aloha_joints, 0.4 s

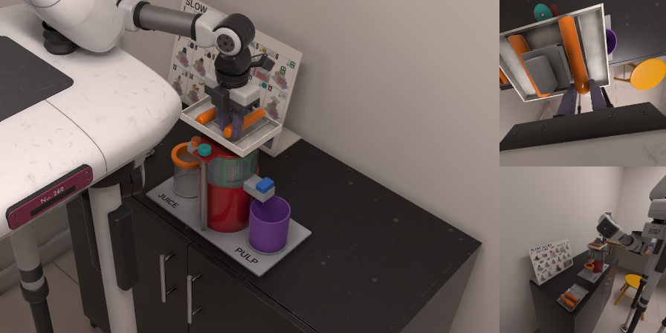R joints -68 111 60 134 54 94 -74, 521 -43 320, 0 0 -100, 0 -100 0, 24. Torso joints 670. Base. Camera -380 -844 1267, 58 48 -66, 67 -74 5
[-1.178, 1.936, 1.054, 2.347, 0.951, 1.646, -1.295, 0.22, 0.670, 0.000, 0.000, 0.000]

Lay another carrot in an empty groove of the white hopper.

[-1.180, 1.926, 1.091, 2.374, 0.983, 1.618, -1.309, 0.17, 0.670, 0.000, 0.000, 0.000]
